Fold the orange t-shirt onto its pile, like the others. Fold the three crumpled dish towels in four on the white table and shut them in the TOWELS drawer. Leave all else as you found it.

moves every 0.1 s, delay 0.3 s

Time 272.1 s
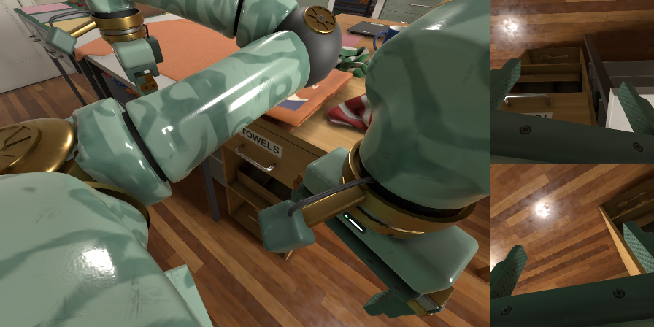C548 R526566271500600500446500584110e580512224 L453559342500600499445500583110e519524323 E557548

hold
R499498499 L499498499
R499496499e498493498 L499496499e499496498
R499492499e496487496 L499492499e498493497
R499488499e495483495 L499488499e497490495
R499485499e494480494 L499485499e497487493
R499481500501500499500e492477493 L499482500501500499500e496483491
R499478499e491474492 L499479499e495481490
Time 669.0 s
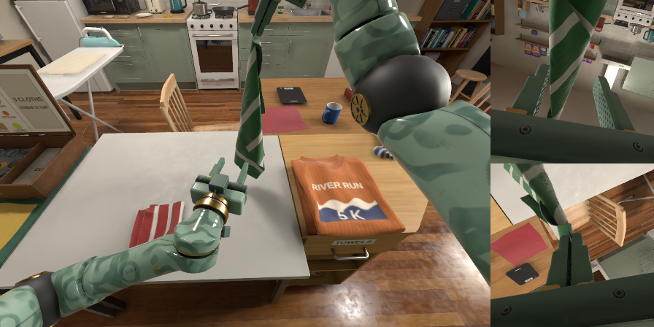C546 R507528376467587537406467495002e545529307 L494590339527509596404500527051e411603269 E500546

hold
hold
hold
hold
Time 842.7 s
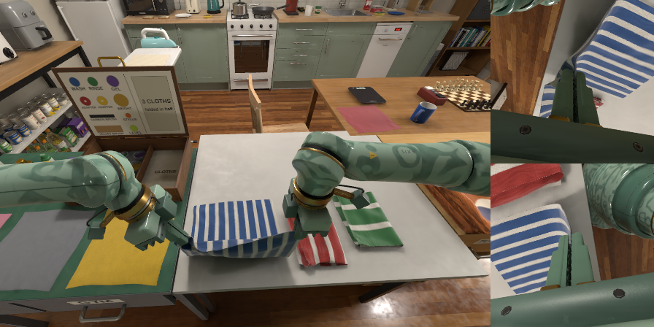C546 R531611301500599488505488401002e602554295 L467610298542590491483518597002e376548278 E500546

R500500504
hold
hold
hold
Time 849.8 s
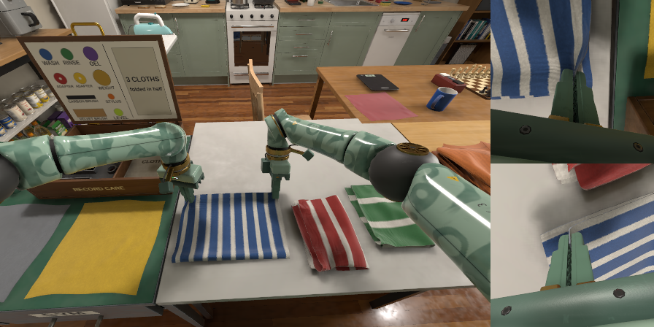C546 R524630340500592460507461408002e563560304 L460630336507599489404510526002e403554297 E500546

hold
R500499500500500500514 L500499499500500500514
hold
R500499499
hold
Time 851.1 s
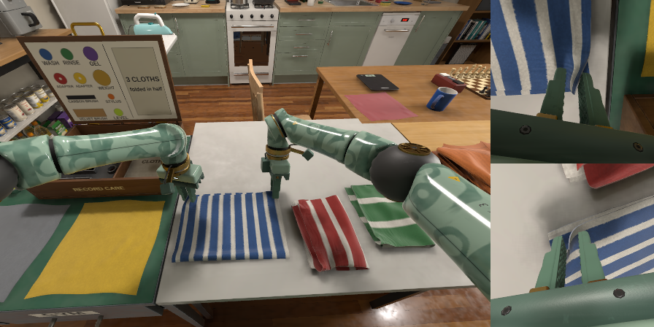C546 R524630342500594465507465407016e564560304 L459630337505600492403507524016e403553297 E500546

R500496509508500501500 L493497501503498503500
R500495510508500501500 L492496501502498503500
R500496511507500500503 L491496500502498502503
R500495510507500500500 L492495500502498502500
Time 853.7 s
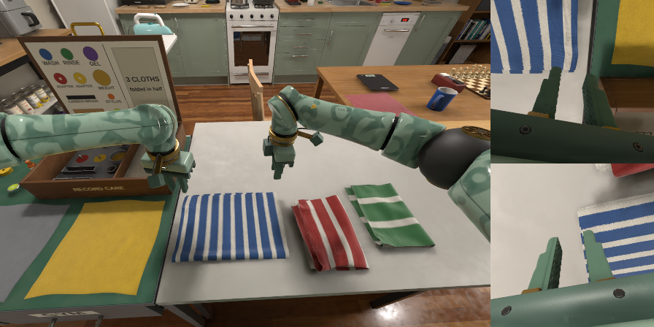C546 R524613349500600500509500400026e579551303 L456613333500600501401500517026e396543294 E500546

R487492494500482501503 L509492475500496499503
R486492494501483501500 L509492476500496499500
R486492493501483501500 L508493478499496499500
R486492493500482501500 L508493479499496499500
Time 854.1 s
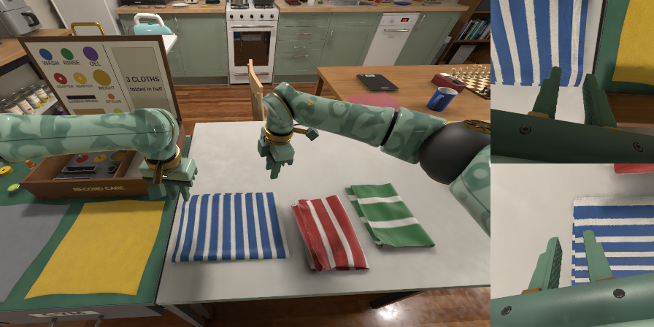C546 R520610347499600500530501405026e578549304 L460610324501600500401501513026e394540293 E500546

R486494494500482500500 L508494481500497499500
R484494494500483500500 L508494482500497499500
R484494494501483501500 L507495484500496499500
R484495494501482501500 L506495486499496499500
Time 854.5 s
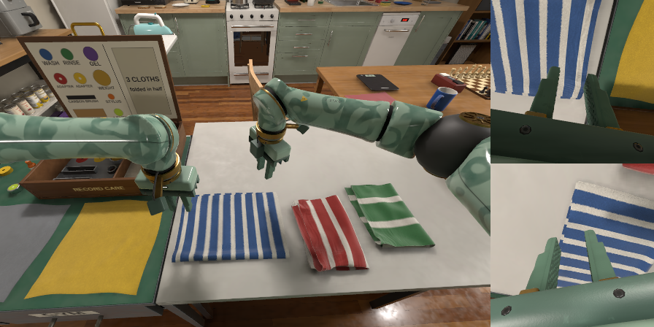C546 R514607345498600501554502416029e575547305 L463607315502600500400502507029e393537293 E500546

R484496494500482501503 L505496488499497499503
R482496494500483501500 L505496489
R481496494501483501500 L505497490500499500500
R481497494501483500500 L505497491500499500500
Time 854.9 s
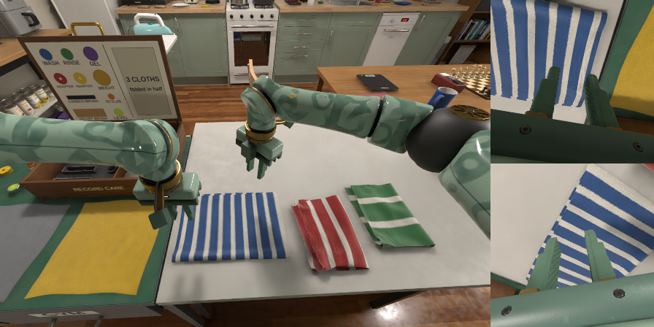C546 R507605342497600501573503432029e571544305 L466605308503600500400503501029e394535293 E500546

R481497494501483500500 L505497491500499499500
R479497494501482501500 L505497491500499499500
R478497494501482501500 L504497492
R478497494501483501500 L504497493500499500500
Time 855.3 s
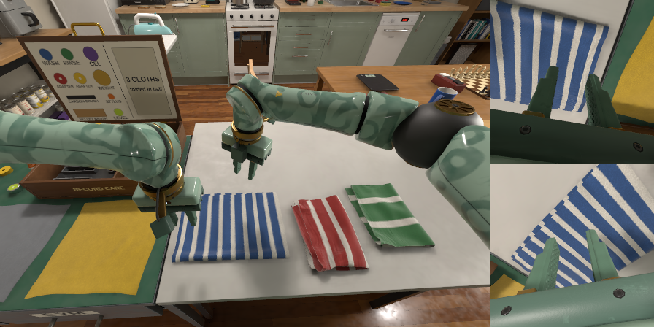C546 R500604340496600500588503453032e565543306 L467604304504600500400504499032e395534293 E500546

R478498494501483501500 L504498494500498500500
R477498495501483500500 L503499495500498499500
R477498495501483500500 L503499496
R481498495501486501500
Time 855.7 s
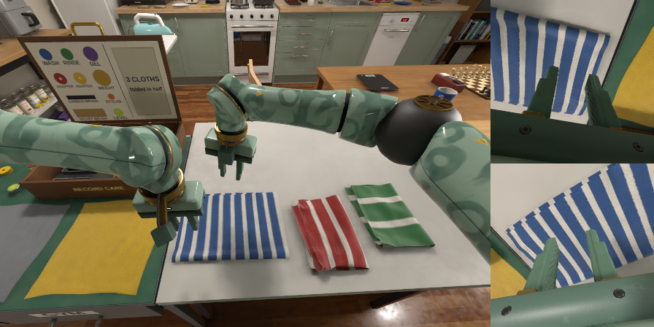C546 R491603338495600500597505477032e557541306 L469603301504600500400504498032e396533294 E500546

R487499497501491501500 L501499499500499500500
R494500499
R498500499500498500500
hold
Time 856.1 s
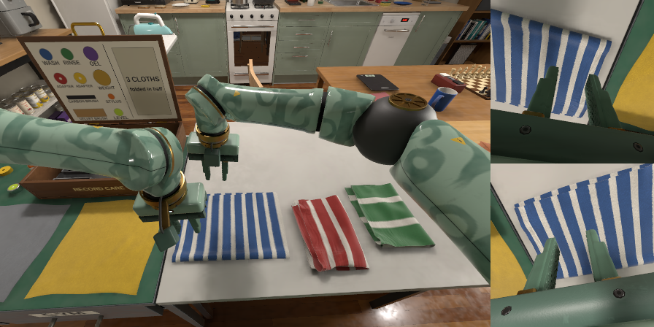C546 R482602336495600500600505501032e549541306 L470602299505600500400505496032e396533294 E500546

R500499499
B500501500
B500508500
B500520500
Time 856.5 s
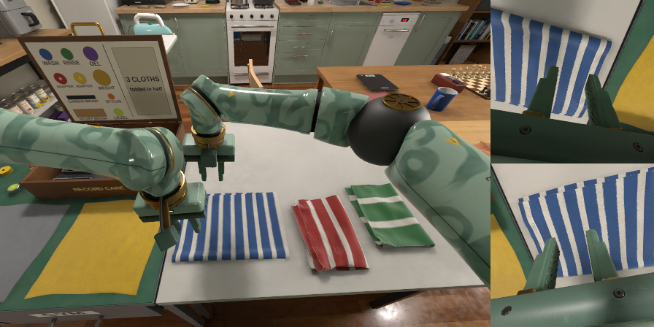C546 R480602336495600500600505506032e547540305 L470602299505600500400505495032e396533294 E500546

B500529499
B500529500
B500520500
hold
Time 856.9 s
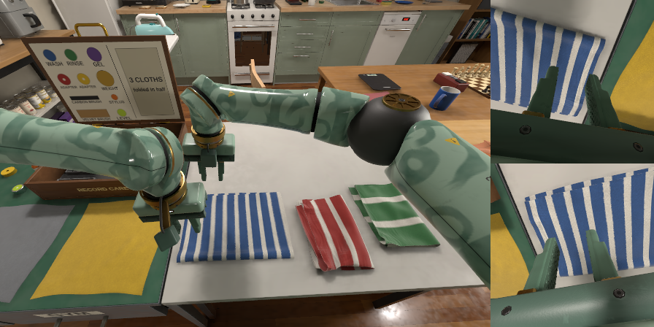C546 R479602336494600500600506505032e548540305 L470602299505600500400505495032e397533294 E500546

hold
hold
hold
hold
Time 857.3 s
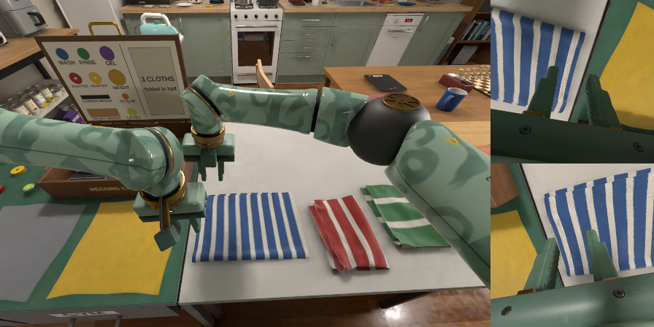C546 R480602336495600500600505505032e547540305 L470602299505600500400505495032e396533294 E500546

hold
hold
hold
hold
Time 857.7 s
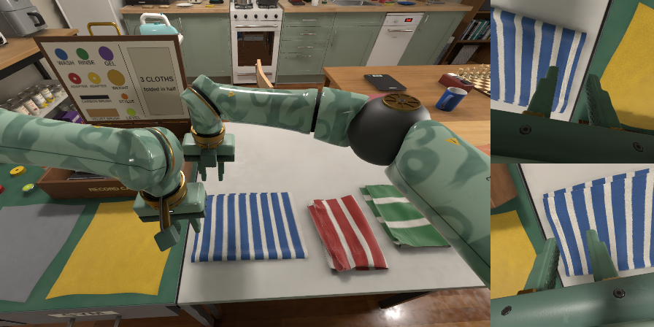C546 R480602336495600500600505505032e548540305 L470602299505600500400505495032e396533294 E500546

R500502500 L500502500
R500509500e500505503 L500509500e501502503
R500519500e501512507 L500518500499500500500e502506507
R500526500499500500500e503518509 L501525500e503513509
R500526501e503519509 L501526500e503516509
